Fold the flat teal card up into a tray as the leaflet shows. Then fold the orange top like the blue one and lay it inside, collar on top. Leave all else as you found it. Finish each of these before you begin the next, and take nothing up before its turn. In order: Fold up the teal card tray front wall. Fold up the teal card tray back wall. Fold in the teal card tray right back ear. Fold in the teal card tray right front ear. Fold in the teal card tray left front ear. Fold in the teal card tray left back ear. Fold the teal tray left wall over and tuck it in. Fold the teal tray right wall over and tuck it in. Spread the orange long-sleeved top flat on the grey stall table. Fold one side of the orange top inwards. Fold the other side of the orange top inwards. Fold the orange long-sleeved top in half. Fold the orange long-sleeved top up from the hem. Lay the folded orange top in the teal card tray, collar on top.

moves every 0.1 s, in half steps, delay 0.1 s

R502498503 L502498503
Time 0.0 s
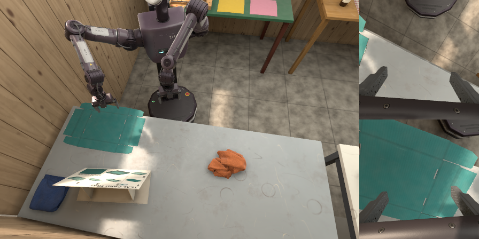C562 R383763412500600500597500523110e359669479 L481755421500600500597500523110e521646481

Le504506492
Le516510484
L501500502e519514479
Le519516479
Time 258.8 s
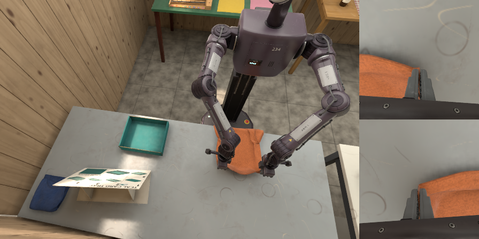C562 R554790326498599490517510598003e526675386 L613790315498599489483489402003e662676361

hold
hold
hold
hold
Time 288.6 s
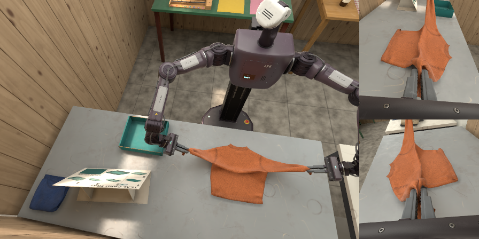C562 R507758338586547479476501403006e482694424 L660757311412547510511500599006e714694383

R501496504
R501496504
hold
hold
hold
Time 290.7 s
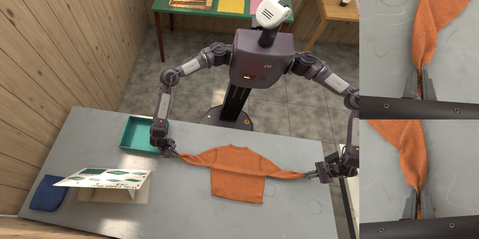C562 R491799345550585484470500405006e484699420 L678798312446584502504499600006e710699380

R498520504503500510500 L505524504499500488500
L501506504499500496500
hold
hold
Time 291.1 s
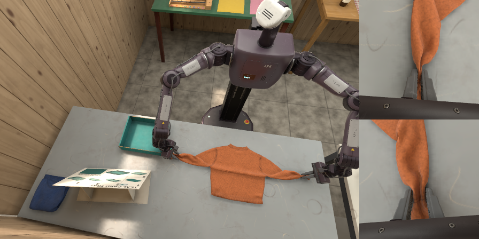C562 R490803346545588486470500405030e485700418 L678803312453588502503500600012e709700379

hold
R500498503500500500524 L501498502500500500524
hold
L500498503
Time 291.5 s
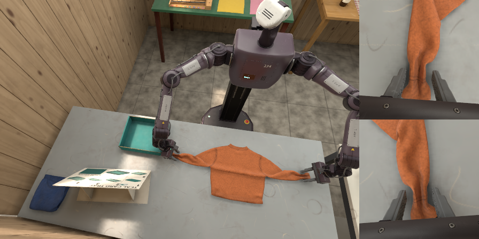C562 R490803346545588486469501405052e485700418 L678803312453588502503500600052e709700379

hold
hold
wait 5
R504472502500504503503 L498468504500496497503
R505446504502508506505 L496440505500492493505
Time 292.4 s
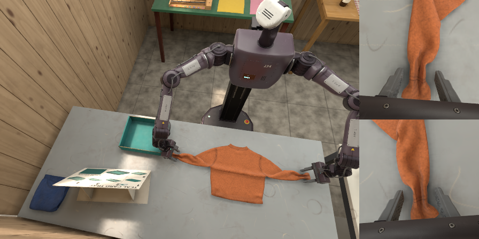C562 R490803346545588486470500405055e485700418 L678803312453588502503500600055e709700379

R506436505503508508500 L495432506499492491500
R511438505503508508500 L493438507500492493504
R514442500505512507500 L487440506501488492500
R517444500505516507500 L482442506504482492497
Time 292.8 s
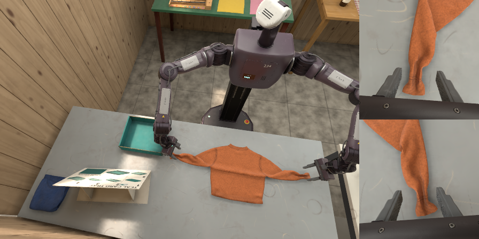C562 R492790346539591485464500407060e482692424 L677790313458591499497500600060e714692384

R522442499505520507500 L477442506504478492500
R529440499507524507496 L473440510501476492500
R536440499507526507500 L466440512503474490500
R544440496506526508494 L459440512503474490496
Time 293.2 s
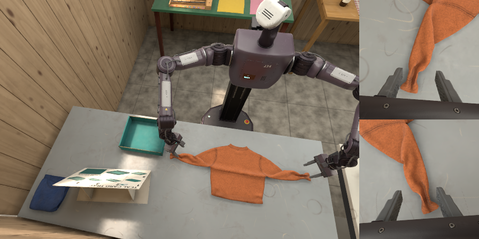C562 R497778345532593483449502414060e480687429 L672777314465593494481499598057e718688388

R547442494506528508500 L454442511503472490500
R551442493507528507500 L452444512503472490500
R553444495507528507500 L449448511505472489500
R554450496507530510496 L450452513505470489497
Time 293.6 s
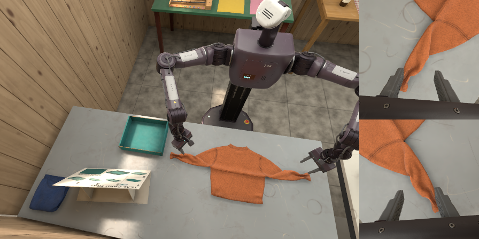C562 R507765344522596482432502427054e481683429 L662764316474596490460499592053e717684388

R551456496506530508500 L453456514503470490500
R548458495506530505500 L455460512504470492500e467472474
R545462495507530503500e526464464 L456462511504470495500e462462478
R544466496507530503497e530462466 L456466511505470497497e464460481
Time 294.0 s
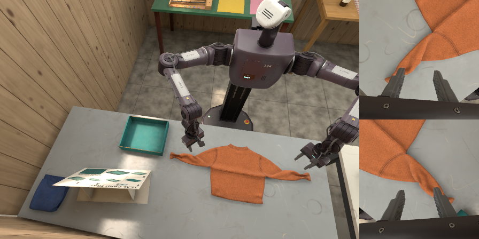C562 R518754342512598483417501445050e484679424 L652754319483598488440500580050e711679383

R542466497506532501500e530466469 L459468512504470499500e463462482
R542468497504532499500e531464471 L462468512503470498500e461462483
R540470498504530502500e534462471 L462470512503470498500e458462486
R540472498504528502497e536464472 L462474512505470497497e456464487
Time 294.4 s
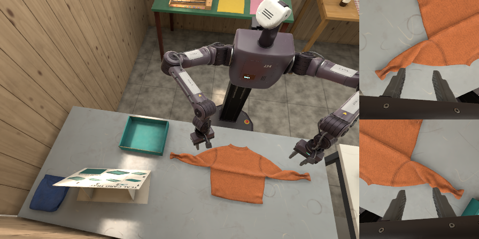C562 R528747341507599485406502466047e490670418 L642747321488599487423499564047e704670380

R538476498504528499500e538466473 L464474511503472498500e455466488
R537478496504526499500e537468476 L465478510503474498500e456468490
R535480497504526502500e536476475 L467480509503474498500e457476488
R533482498504526502500e536478475 L468482510504474499497e459478490
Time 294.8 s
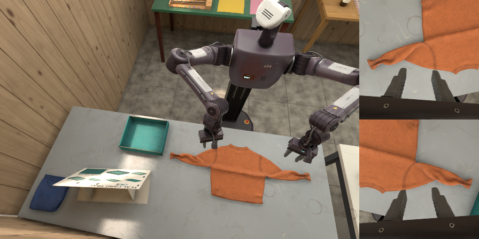C562 R536742340503599487401502487044e497662414 L634742323493599488411499545044e696662378

R533486498504524499500e537476479 L470486509504476499500e458474493
R532488497503524500497e538476481 L470488509503476498500e457476494
R530490498503524500500e537484479 L470490509503476498500e460486492
R527492500503522500500 L474492509502480499500e465496488
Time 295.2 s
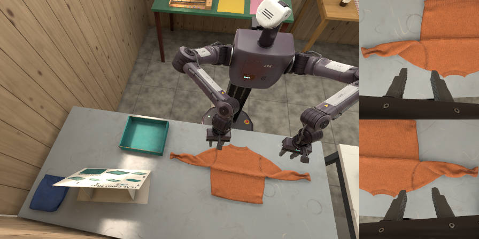C562 R543739339500599489400501507044e505657410 L627739324497599490404499527041e687657377

R516496501503514500500 L485496506502488499500e477500492
R506498501 L495498503
R501498502
hold
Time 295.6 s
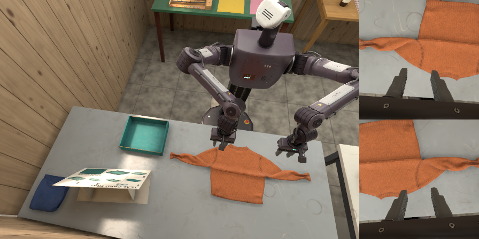C562 R547738339499600492402500518041e509656407 L623738325499600492401500517041e683656376

hold
hold
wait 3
R498498501
hold
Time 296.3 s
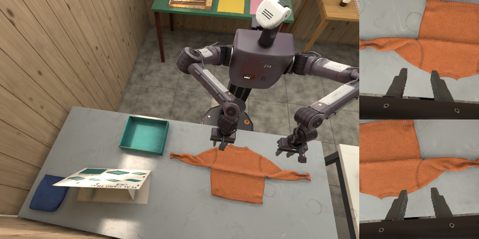C562 R547738339499600492402500518041e509656407 L623738325498600492401500517041e683656376

hold
hold
R509508513500510500500 L496510515498490501500
R517516524499520498497 L492522527500478503497
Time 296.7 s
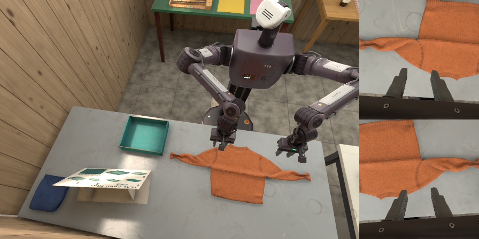C562 R547738339499600492402500519041e509656407 L623738325498600491401500516041e683656376

R520520528499522498500e496504498 L492528533501476502500
R519522526500524497500e503498498 L490528531501476502500
R519526526500524497500e502504496 L490530531501474502500
R519528526500524497500 L490534531501474502500
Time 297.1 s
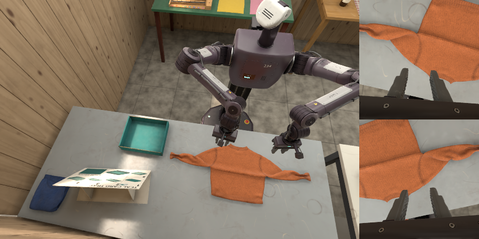C562 R551743344499600492407502536038e508656408 L621744332499600492400498497038e685659375

R517532524500526497500 L491536529501474504500
R517534524500528497500 L491538529501472504500
R517538524500528497500 L492540530501470502500
R517540524500530497497 L492544530501470502497
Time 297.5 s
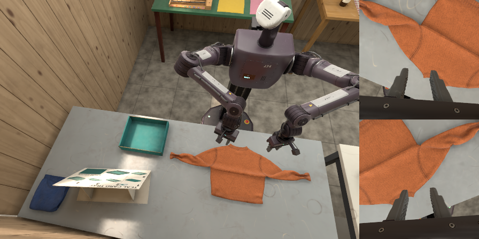C562 R555751349499600492416503555038e506660406 L619753338498600492403496476038e686663373

R516544523500530497500 L492546527502470503500
R517548520499530496500 L493548525501470504495
R516550518498530497500 L493550522500468503500e491524487
R514552520499530498500 L493552522501468502496
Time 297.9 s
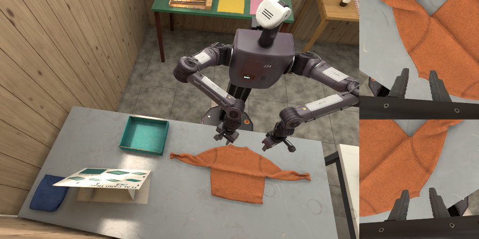C562 R559761353500600492432506573035e505666404 L617764343498600493412495453033e685669370

R511554519500530497500e504530482 L492552520501470502500
R509554516500530497497e506528484 L496552518501470504500
R508554511500530497500 L498552514501468504500
R510554510500530497500 L498552511501470502500
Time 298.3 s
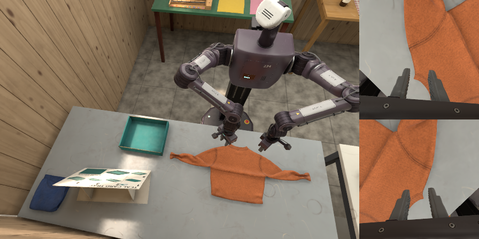C562 R561774357500600492451506587032e506672400 L616776347497600493426493433031e684676367

R507554507500528497500 L497552510501472502500
R503554508500526497500 L497552507500472503500
R502552506499522498500 L499550506500480503500
R502552503499516498500 L500550503501490502500
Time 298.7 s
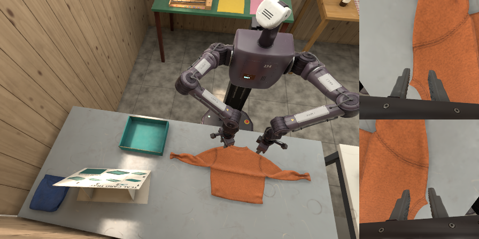C562 R562786358500600493470506595032e506681397 L615788349497600493442493419031e682684365

R502554503499510498500e511532487 L501550502500494500500e483526493
R502558503499506498500e511534487 L500552503500496500500e481524494
R501560502500504500500e515534487 L500552503498496501500
R500556503500504500500 L500548503498496501500
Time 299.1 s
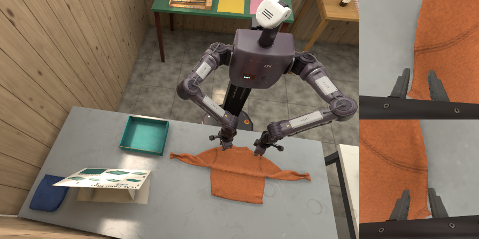C562 R563799358500600493478507597032e508688394 L615800349498600494446493416031e679690363

R501532504 L501526504
L501506502
R500504503500500500497
hold
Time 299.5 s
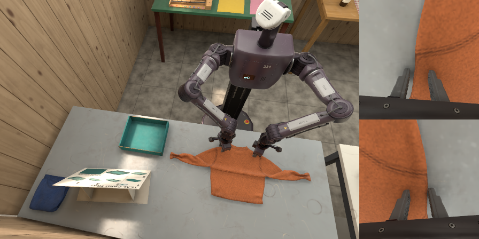C562 R563805358500600493479507598032e510692393 L615805349497600493447493415031e678694363

hold
R501504502499500498496
R501504502499500498509
hold
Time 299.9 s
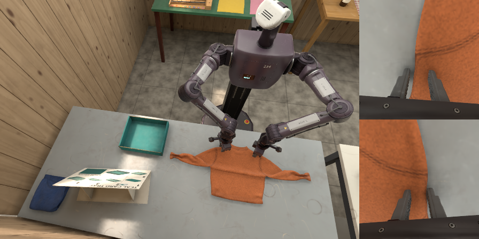C562 R563805358500600493479507598028e510692393 L615805349497600493447493415031e678695363

R500504503500500500500
hold
hold
hold
R501502502500500500490 L501502502500500500491
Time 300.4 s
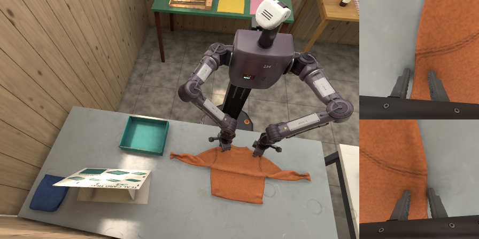C562 R563805358500600493479507598031e510692393 L615805349497600493447493415031e678695363

R501502502500500500490
R501502502498500501490
hold
hold
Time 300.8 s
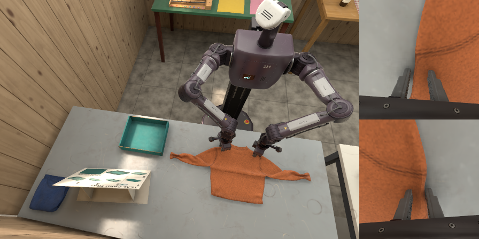C562 R563805359500600493479507598021e510692393 L615805349497600494447494415023e678695363

R500502500499500498500
hold
hold
hold
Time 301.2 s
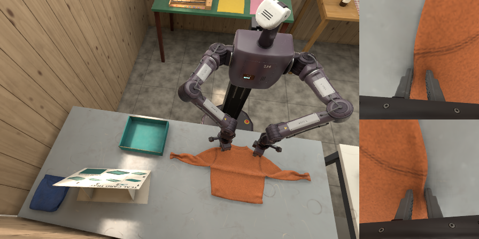C562 R563805358501600492479507598021e510693393 L615805349497600494447493415023e678695363

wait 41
R500502500500500500492 L500502500500500500490
hold
hold
hold
hold
hold
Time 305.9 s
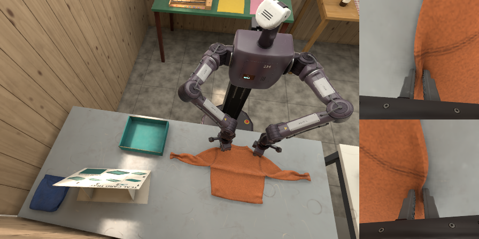C562 R563805358501600492479508598013e510693393 L615805349497600494448493415013e678695363

R500502503500500500495 L501502502499500498495
hold
hold
R498502504501500502495 L502502503500500500495
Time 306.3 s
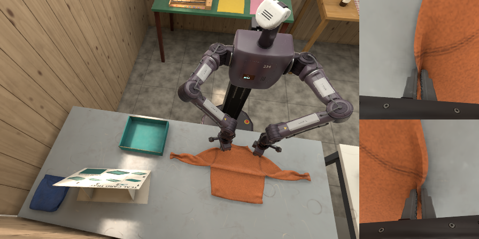C562 R563805358501600492480508598007e509693393 L615805349497600493448493415006e678695363

hold
hold
hold
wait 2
R499490508494500502500 L504486509494498502500
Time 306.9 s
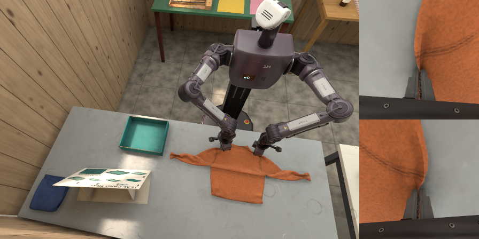C562 R563805358501600492480508598003e510693393 L615805349497600493448492415002e678695363

R499476513487502502500 L504472517487498502500
R502468516485504503500 L503464522482498503500
R502470520485504503500 L503468525482496503500
R505476524484502502500 L506480525483496504500
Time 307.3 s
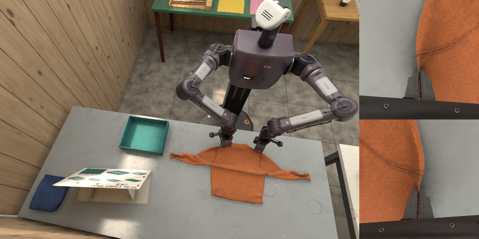C562 R563800361499599483481516597003e507690395 L615799352495598483449483416002e682692364

R506486525484502502500 L506490530485496503500
R505492531487504502500 L507494537487496502500
R506496540488504504500 L507498541487496502500
R508498546488504504500e510502493 L510498545488496501500e488504496
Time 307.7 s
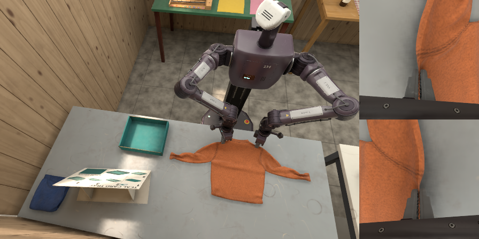C562 R564797367497596472483527595003e505689397 L617797359494596472453472417002e683692364

R509498550487504502500e513502491 L510498549488496501500e480504497
R507498551487504502500 L509498547488498501500e475508493
R509498550488504504500 L508498546488496501500e473512492
R508500546490504503500 L507500541491496501500e470516492
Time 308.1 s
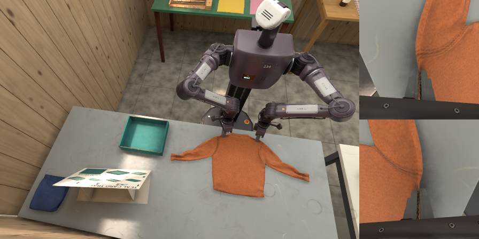C562 R566797378494593463486536592003e508690395 L619797369493593463455464418002e680693363

R509504540493504500500 L508506539492496503500e470520492
R507512537496504501500 L507514534e475524496
R507516534496502501500 L505518531496498501500e472526495
R506526533496502501500 L505524531496496501500e472532495
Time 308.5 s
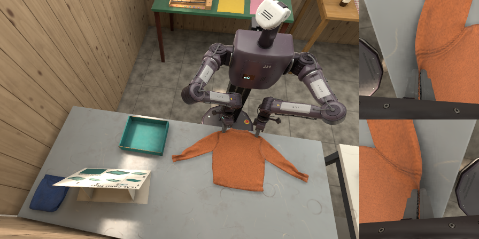C562 R567799386493591459488540591003e514694391 L620799377493591459458460419002e673697362

R505526528494504499500 L505524528497496502500e479532498
R504516519 L503516518e489520498
Le499506498
L500496503
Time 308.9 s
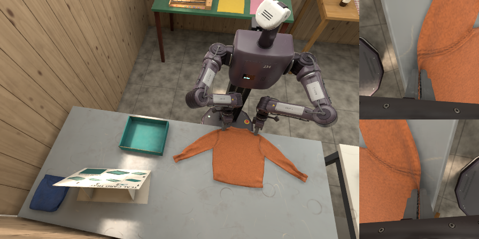C562 R568803391492590456490543590003e519701388 L621803381493590457460458419002e668704361

hold
hold
R500498503500500500511 L501498502500500500511
R501496504500500500522 L501496504500500500522
R502494506 L502494506
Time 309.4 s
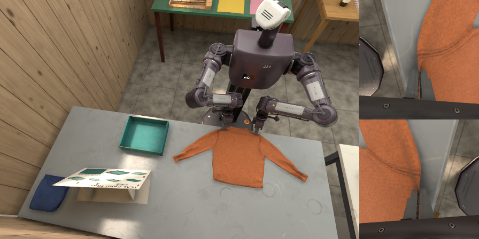C562 R568803391492590456490543590003e519701388 L621803381493590457460458419002e668704362

R501488509500500500525 L501488509500500500525
R503470522503500500500 L503470522503500500500e486478498
R506454533507498500504e517460490 L504452534506502498509e464446494
R503444522508492501500e514422495 L504444519507508495500e474414499
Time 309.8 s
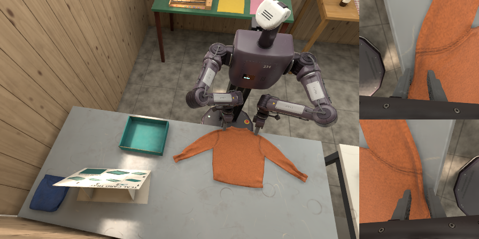C562 R568799393492590458490542590028e520700388 L621799384492590458460459418027e666702361

R497442500509486506504e486410512 L503440498507516493504e516408506
R493438483512480506500e453420534 L503438480507520490500
R489436474512478506505 L502436469509522489505
R487436465510476507500 L501434463509524489500
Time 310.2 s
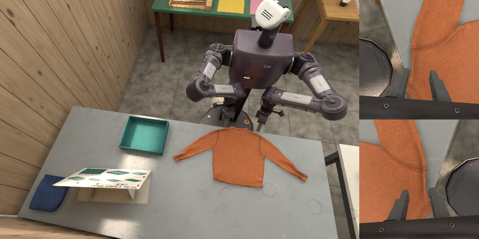C562 R568787394494593464479534592036e518683390 L622786384493593464449466421036e668683362

R485436462509476506504 L500434458506524491504
R486434459506476505500 L499434457503524493500
R486434456503476505505 L496434453501524494505
R486436453502476506500e469466546 L496434449500526493500
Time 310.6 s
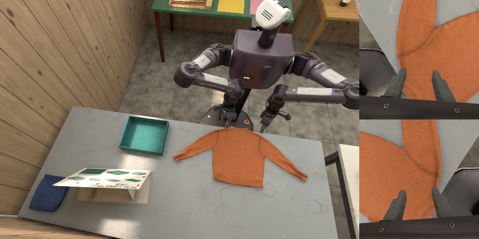C562 R565772385495595469461527588045e504671403 L622772375494595470433473431045e686672369

R487434448501474504504e477470543 L495432445498526494504
R486434446501474504500 L493432441499526496500
R485434444499474506505 L493434441499526496505e523476525
R486436442500474507500 L493436439498528494500
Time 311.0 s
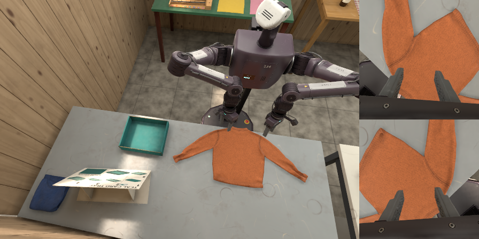C562 R562757373498595470443524579054e497665413 L621757362492595471419477446054e695666376

R486438439502474506505 L492438437498528494504e503474518
R486440439501474504500 L492440437499526496500e493474515
R486442439501474504504 L492442437498526494505e489478508
R486446439500474507500 L490444438498526494500e484482502
